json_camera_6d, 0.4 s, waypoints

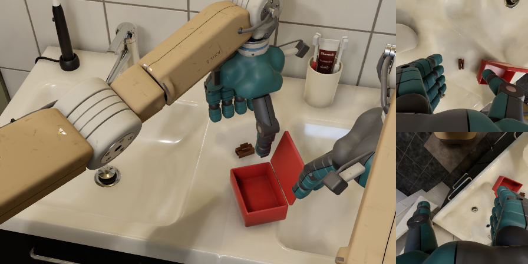R 235 114 713, 1 69 72, -54 -60 59, 156, tips 0 -96 181, 43 93 184, 14 93 184, -14 93 184, -43 93 184. L 97 -17 1032, 2 72 69, 39 63 -67, 96, tips 0 65 181, 43 -57 184, 14 -57 184, -14 -57 184, -43 -57 184. Camera 1666, -1 -70 -72
{"right": {"position": [0.235, 0.114, 0.713], "rotation": [-0.841, 0.394, -0.370, -0.540, -0.602, 0.587], "gripper": 0.156, "thumb": [0.000, -0.096, 0.181], "index": [0.043, 0.093, 0.184], "middle": [0.014, 0.093, 0.184], "ring": [-0.014, 0.093, 0.184], "little": [-0.043, 0.093, 0.184]}, "left": {"position": [0.097, -0.017, 1.032], "rotation": [0.921, -0.284, 0.267, 0.389, 0.628, -0.674], "gripper": 0.096, "thumb": [0.000, 0.065, 0.181], "index": [0.043, -0.057, 0.184], "middle": [0.014, -0.057, 0.184], "ring": [-0.014, -0.057, 0.184], "little": [-0.043, -0.057, 0.184]}}

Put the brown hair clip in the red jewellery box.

{"right": {"position": [0.234, 0.115, 0.712], "rotation": [-0.841, 0.391, -0.373, -0.541, -0.601, 0.589], "gripper": 0.156, "thumb": [0.000, -0.096, 0.181], "index": [0.043, 0.093, 0.184], "middle": [0.014, 0.093, 0.184], "ring": [-0.014, 0.093, 0.184], "little": [-0.043, 0.093, 0.184]}, "left": {"position": [0.096, -0.018, 1.033], "rotation": [0.921, -0.286, 0.266, 0.390, 0.634, -0.668], "gripper": 0.083, "thumb": [0.000, 0.056, 0.180], "index": [0.043, -0.049, 0.183], "middle": [0.014, -0.049, 0.183], "ring": [-0.014, -0.049, 0.183], "little": [-0.043, -0.049, 0.183]}}
